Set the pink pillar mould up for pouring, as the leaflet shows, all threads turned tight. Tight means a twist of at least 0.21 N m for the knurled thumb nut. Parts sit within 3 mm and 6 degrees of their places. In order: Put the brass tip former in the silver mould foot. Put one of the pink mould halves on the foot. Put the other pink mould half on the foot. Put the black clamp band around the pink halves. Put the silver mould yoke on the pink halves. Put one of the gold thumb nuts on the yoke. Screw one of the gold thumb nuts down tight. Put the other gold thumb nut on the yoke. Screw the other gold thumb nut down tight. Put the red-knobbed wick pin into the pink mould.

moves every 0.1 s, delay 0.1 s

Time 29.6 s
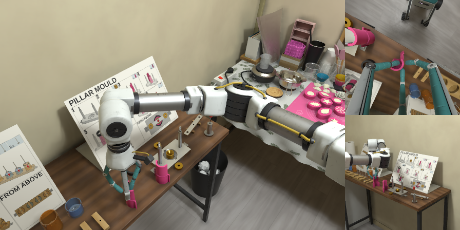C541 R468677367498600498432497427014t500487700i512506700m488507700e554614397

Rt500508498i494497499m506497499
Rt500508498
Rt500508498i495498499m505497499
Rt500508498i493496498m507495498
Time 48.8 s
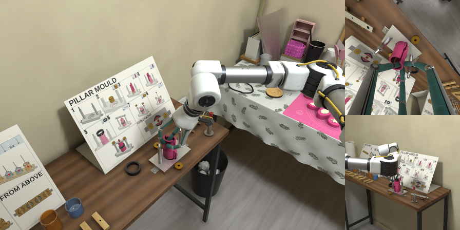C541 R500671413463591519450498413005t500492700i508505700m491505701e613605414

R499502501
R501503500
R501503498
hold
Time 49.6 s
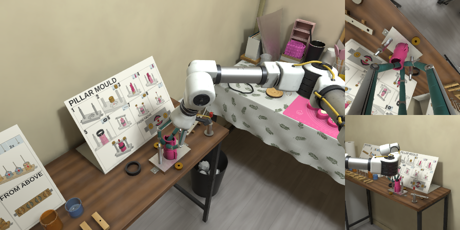C541 R500673414467593518450498414005t500492700i508505700m491505701e612606414

R502499497502497503500
R503499496502499502500
R502500497502500502500
R501501497501501502500
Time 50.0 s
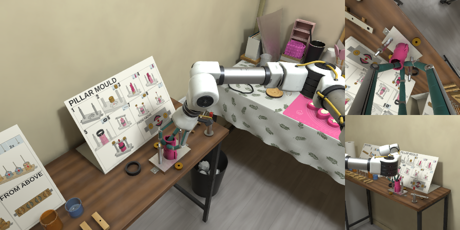C541 R500673414464591519452499412005t500492700i508505700m491505701e615606414

R501503498500502502500
R502503499
R501503499
R501502499
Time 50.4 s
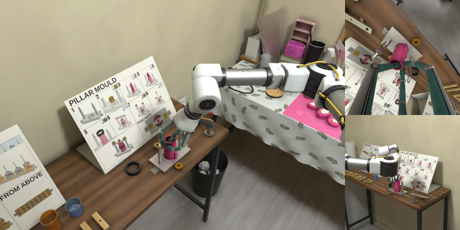C541 R501674414462591520451498413005t500492700i508505700m491505701e616606413

hold
hold
Rt500496499i505503500m495503500
hold
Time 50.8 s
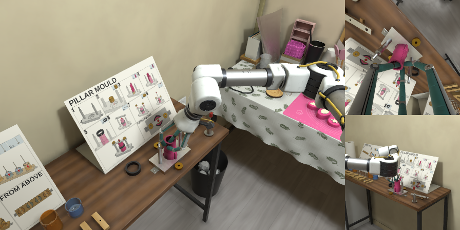C541 R501674414462590520451498413006t500492700i508505700m491505701e616606413

Ri505502499m495503499
Rt500495500i503502500m497502500
R500498498t500494500i501500500m499500500
Rt500494500m501500499
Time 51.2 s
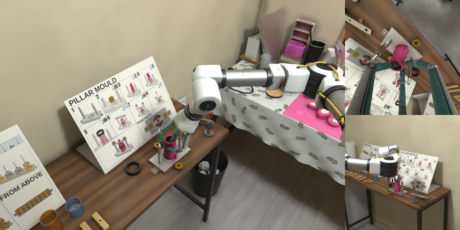C541 R501675414462591520451498413019t500485699i513508700m486508700e616606413

Rm501499499
hold
hold
R500487498t500498501i504502500m496503500
R500475498t500493501i509505500m491506500
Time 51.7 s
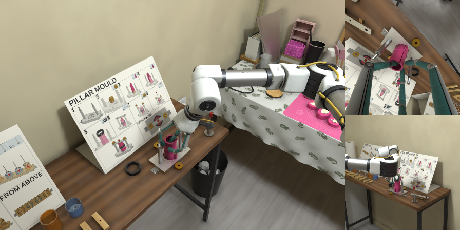C541 R501675414462591520451498413020t500482699i513508700m487507700e616606413

R498457498500501500500t500488500i513508500m487508500
R495449497500502499500t500484500i515509500m485508500
R481454492499505496500t500483500i515509500m485508500
R466469487499508494500m490506500
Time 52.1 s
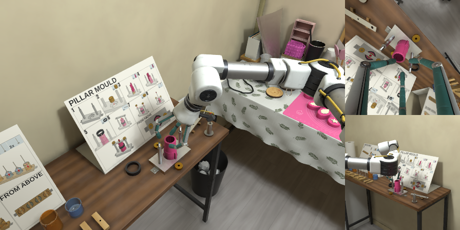C541 R500661413463591520449498414055t500466700i529517700m471517700e612603414

R452494483498510495500
R446514482498512498500
R446527482496512499500e443513490
R448533483494511499500e446514487
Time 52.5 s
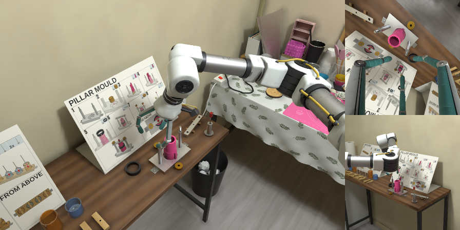C541 R484660409470593521439498420072t500458700i536521700m464521700e589606412

R456539486493509498500
R466544489493507497500
R480543493495504497500
R490536496497502499500
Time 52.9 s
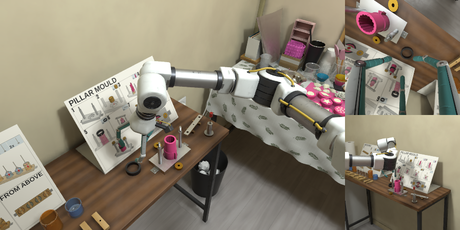C541 R470674404475596516431494428072t500458700i537521700m464521700e574612408

R497523498499501500500
hold
hold
hold
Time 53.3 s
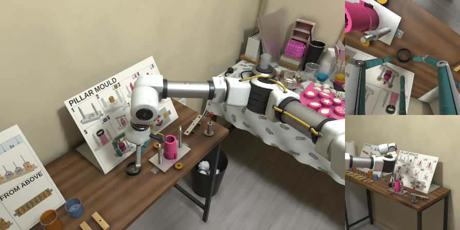C541 R468682404476596514430494429072t500458700i537521700m464521700e573615407

hold
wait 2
R499503499496500493500
R498509500492500486500
R496517500489499481500
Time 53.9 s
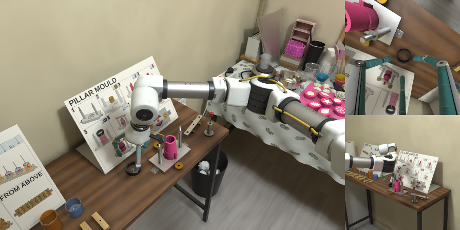C541 R468683404480597512430494429072t500458700i537521700m464521700e569615405

R496522500489499481500
R498524499493499487500
R500523499
R501516498
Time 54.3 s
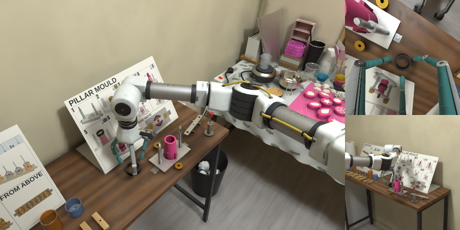C541 R468691403499600500430500428072t500458700i537521700m464521700e558617399

R501507499500501500500
hold
hold
hold
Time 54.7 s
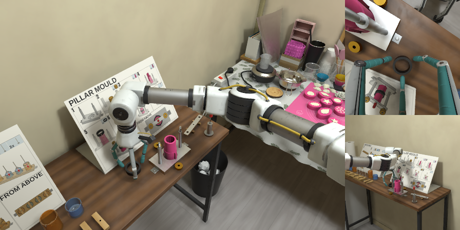C541 R468694403500600500430500429072t500458700i537521700m464521700e557618398

Rt500503500i497498500m502498500
Rt500505500i495497500m504497500
Rt500505500m504497500
Rt500506500i495497500m505498500
Rt500506500i495497500m505498500
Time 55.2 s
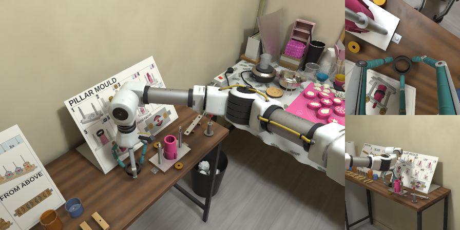C541 R468694403500600500430500429062t500463700i532518700m467518700e558618398

Rt500506500i495497500m505498500
Rt500501500i499499500m505497500
Rt500505498i494496498m506496498
Rt500512497i485492496m513492496
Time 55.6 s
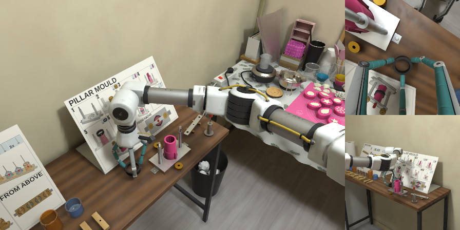C541 R468694403500600500430500429054t500466700i530517700m471517700e558618399

Rt500518495i477488493m520488494
R501497498t500518496i477487493m521488494
R501486498
R502473499m522487494
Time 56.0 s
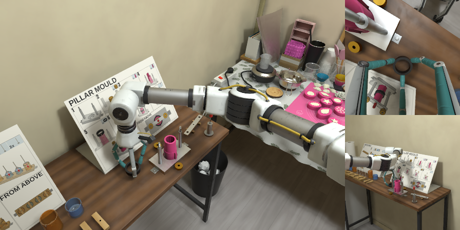C541 R468693403500600500430500429052t500469699i528517699m471517699e558617399

R503456500t500516496
R506446501500502500500
R510440503500504500500
R516440505500506500500
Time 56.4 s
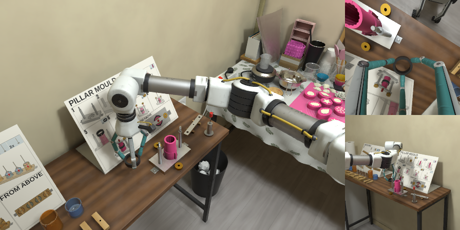C541 R470677404500600500428500430052t500469699i528517699m471517699e559610401

R524444509500510500500
R533450513500513499500
R542462517500517499500
R549474519500520499500
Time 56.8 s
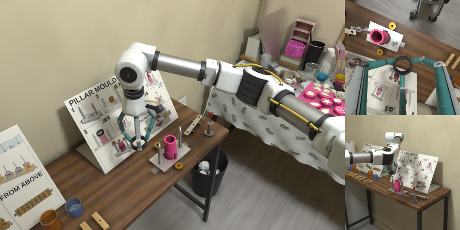C541 R480660408500600500419500441052t500469699i528517699m471517699e568604406

R552487521500521500500m522488494
R552498521500521500500
R545512518499518499500
R536522514499515499500
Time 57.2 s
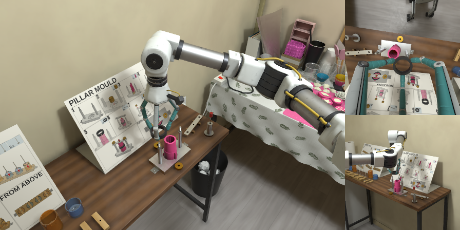C541 R497658416499600501407500463052t500469699i528517699m472517699e585604412

R522526508
R512524503500505499500
R504515500
R501507498
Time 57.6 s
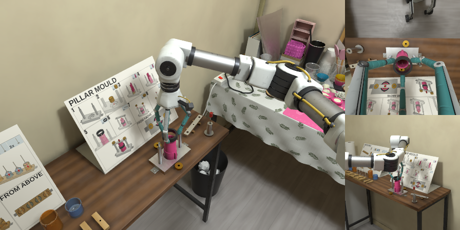C541 R503667418500600500404500471052t500469699i528517699m472517699e591607413

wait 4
R501499499
hold
Rt500515497m523489493
hold
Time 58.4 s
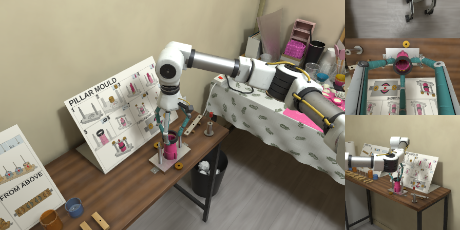C541 R503668418500600500404500471052t500469699i528517699m472517699e591607412

hold
R501499499500500501500
R502499499500500502500
R502500499
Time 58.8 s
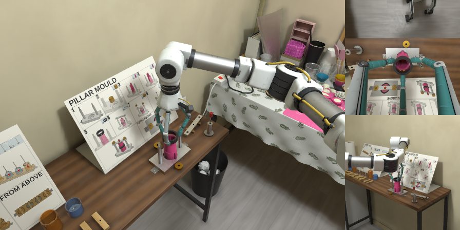C541 R503668418500600500404500471052t500469699i529516699m472517699e591608413

R501501499
R500503498
R500504498i477488493m522488494
R501504498
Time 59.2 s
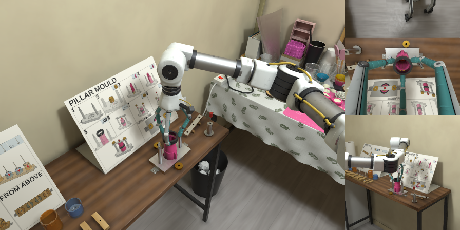C541 R503669418499600500404499471052t500469699i529516699m472517699e592608413

R501503499
hold
hold
hold
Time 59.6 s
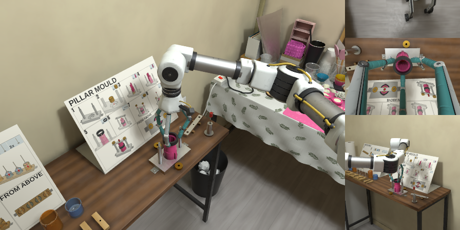C541 R503670418499600500404499471052t500469699i528517699m472517699e592608413

hold
R500504498
R500509498
R500516498
R501519499
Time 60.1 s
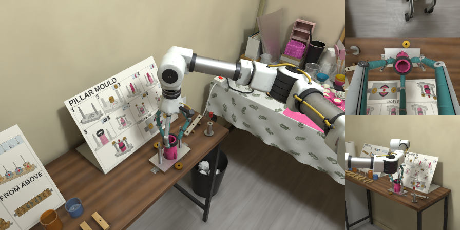C541 R503673418499600500404499471052t500469699i528517699m472517699e592610413

R501520499
R501517499
R501513498
R500508498
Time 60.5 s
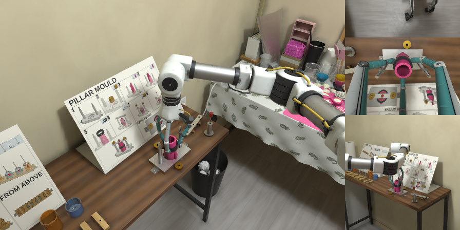C541 R503680418499600500404499471052t500469699i528517699m472517699e593612412

R500504498
R500502499i476489493m522487493
hold
hold
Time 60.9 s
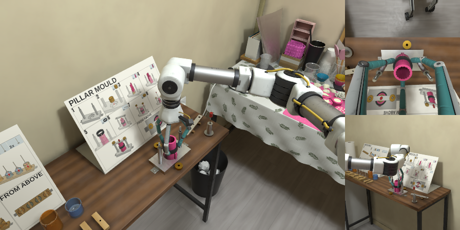C541 R503681418499600500404499471052t500469699i528517699m472517699e593612412

hold
Rt500507498i488493497m511494497
Rt500501500i500499500m500500501
Rt500499500i501500500m499500500
Rt500499500i501501500m499501500
Rt500498500i501501500m499501500
Rt500497500i502501500m498501500
Ri502501500m498501500
Rt500498500i502501500
Rt500498500
Ri501500500
Rt500499501
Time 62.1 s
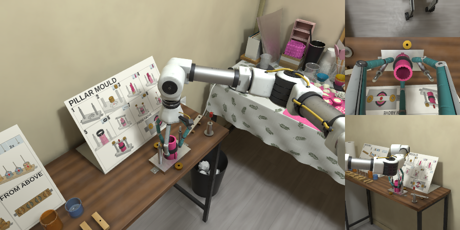C541 R503682418499600500404499471062t500462700i532519699m467519699e593612412

Rt500499501i501499500
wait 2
R501487498
R501473498501499500500
R502454499502497501500
R504442501505494503500e507477504
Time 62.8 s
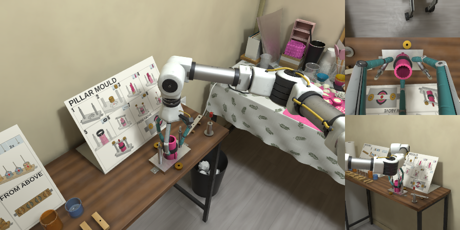C541 R503677418499600500405499470063t500462700i533519699m467519699e593610412

R508440505511487506500
R513447509517478509500
R518466514524468510500
R521485519528462508500
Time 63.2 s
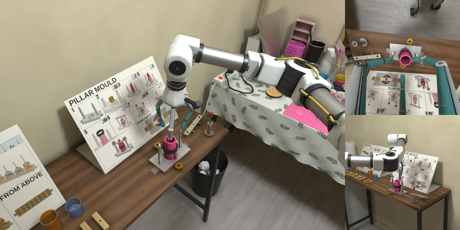C541 R505658422490599513412497453063t500462700i533519699m467519699e603602414

R523501523529457504500
R523508525528455499500
R523511528525453492500
R523512529522453487500
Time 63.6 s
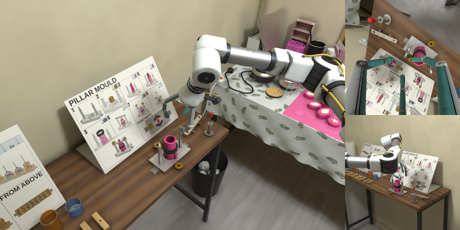C541 R512657431473589536445516418063t500462700i533519699m467519699e621600413

R522512531519453482500
R522512532517453479500
R522511533513452477500
R521510533509452475500
